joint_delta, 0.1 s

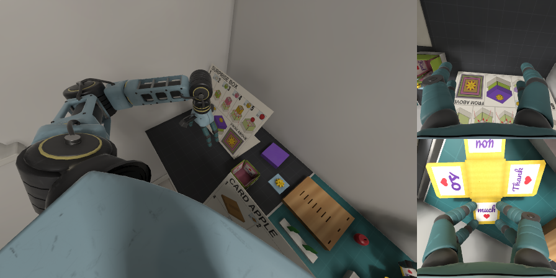R joints 66 88 -101 77 98 -55 -116, 345 -595 56, 0 0 -100, -22 98 0, 30, tips 19 -23 131, 19 23 131, -19 24 131, -19 -23 131. L joints 56 63 -63 123 -105 95 126, 395 232 191, 0 0 -100, 34 94 0, 112, tips 19 66 131, 19 -66 131, -19 -66 131, -19 66 131. Torso joints 780. Base. Camera 113 34 665, 46 28 -84, 52 -86 0

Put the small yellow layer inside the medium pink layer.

R532537541618433434531485t500506498i500490497m500490497r500509497 L500499500499500500499500t500500500i500500500m500500500r500500500 B500500500
